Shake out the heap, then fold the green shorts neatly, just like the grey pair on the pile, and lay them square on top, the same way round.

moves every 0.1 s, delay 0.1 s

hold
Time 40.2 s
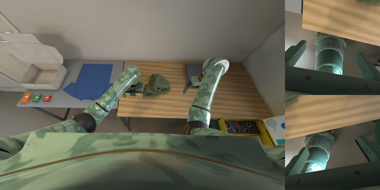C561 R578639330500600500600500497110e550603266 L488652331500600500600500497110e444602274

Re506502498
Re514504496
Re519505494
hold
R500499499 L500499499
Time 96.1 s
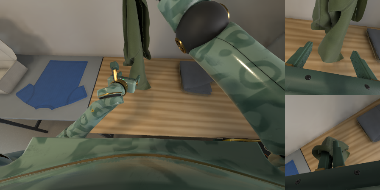C561 R498529370524578557592500461005e529530303 L488606336517550585598501480081e426609250

L527508500501489500497
L526508502501490500500e537502500
L524508503501490500497e534499503
R499499500 L524508505501490500500e534497504
L522506505501491500500e528496508
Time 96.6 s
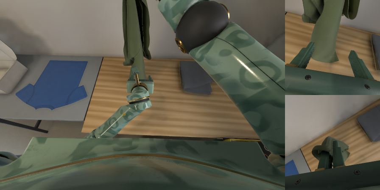C561 R498529370524578557592500461005e529530303 L500610337501549587600501498075e444610249

L514503503e512496513
L505501501500498499500e496497516
L503501501500498499500e495496515
L510504504500496500497e509495512
L515504505501495500500e516494513
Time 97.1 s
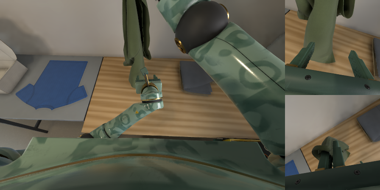C561 R497529370524578557592500461005e529530303 L507612340493548587600500508073e452607257

L510502503501496500500e507494514
Le496495515
L503501502500498500500e500495513
L510503505500496500500e513493512
L513503505500496500500e513492513
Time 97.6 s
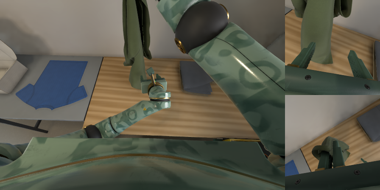C561 R497529370524578557592500461005e529530303 L511613341488547587599500513072e453605263

L507501502500498500500e503493514
L501500500500499500497e496494514
L503501502500498500500e503494510
L508502505500497500500
L509501504500497500500
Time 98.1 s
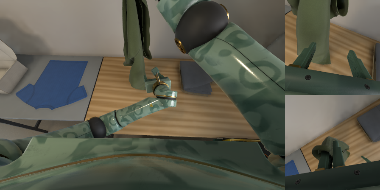C561 R497529370524578557592500461005e529530303 L514614343484547587598500518069e456601269

hold
hold
L499500499
hold
hold
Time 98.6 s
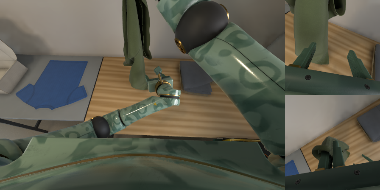C561 R497529370524578557592500461005e529530303 L516614344482547586598500520069e459600270

hold
hold
hold
hold
hold
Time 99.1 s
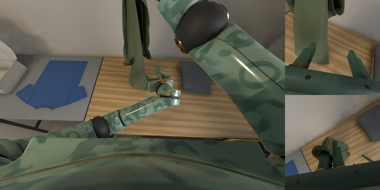C561 R497529370524578557592500461005e529530303 L516614344482547586598500520069e459600270

hold
hold
hold
hold
hold
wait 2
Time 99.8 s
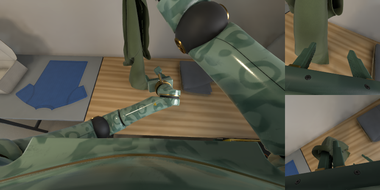C561 R497529370524578557592500461005e529530303 L516614344482547586598500520069e459600270

hold
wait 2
L500496501501499499497
L499493504502497498500
L499491507503496498496
L498491508503496498492e503495508
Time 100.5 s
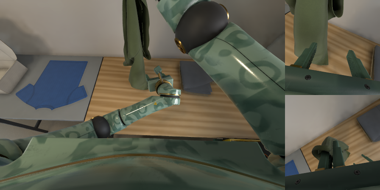C561 R497529370524578557592500461005e529530303 L516613345480546587597498523062e461600270

L498490509503495497500e503494510
L497490511504494496494
L496490513504494496500
L496491515505494497495e504492510
L495493516505494497500e503491511
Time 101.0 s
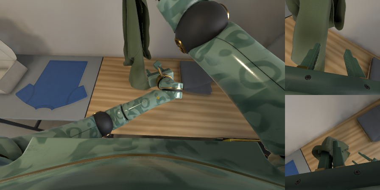C561 R497529370524578557592500461005e529530303 L514608351474542587594491532047e463596275

R500499499 L494494517504494496500
L494496517503496497500
L494498518502497498500
L493499519
L493499520
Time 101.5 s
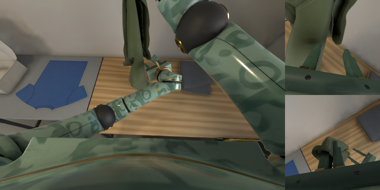C561 R498529370524578557592500461005e529530303 L511606361469538587590484540047e464592280

L493500519
L493499518
L493499516
L494499513
L496499507e496495507
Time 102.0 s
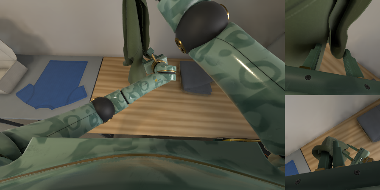C561 R498529370524578557592500461005e529530303 L508606370469538587590484540047e463589284

L499499502
hold
hold
hold
hold
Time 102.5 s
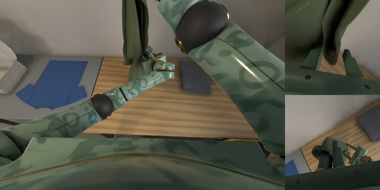C561 R498529370524578557592500461005e529530303 L507606372469538587590484539047e462587286

hold
hold
hold
hold
hold
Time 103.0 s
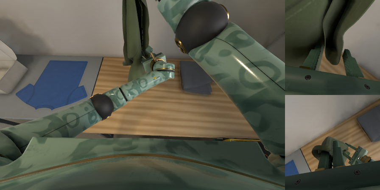C561 R497529370524578557592500461005e529530303 L507606372469538587591484539047e462587286

hold
hold
hold
hold
hold
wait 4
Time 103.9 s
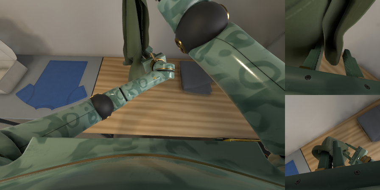C561 R498529370524578557592500461005e529530303 L507606372469538587591484539047e462587286

hold
hold
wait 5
L499501501
L498502502
L497502504
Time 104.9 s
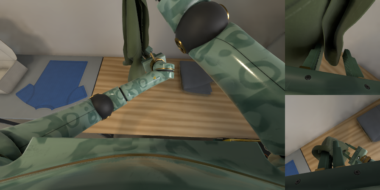C561 R498529370524578557592500461005e529530303 L507607373469538587591484539047e462587286

L497502505
L497502505
L497503504
L497503503
L497502503
